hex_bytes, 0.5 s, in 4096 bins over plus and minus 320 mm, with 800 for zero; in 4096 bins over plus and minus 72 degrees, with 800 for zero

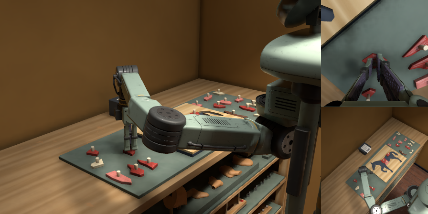R -108 576 1202, 1 100 -1, 26 -1 -97, 9. Base. Camera 617, 0 34 94, 100 0 0

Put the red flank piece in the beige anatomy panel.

8067FE730800800800FFB800800800
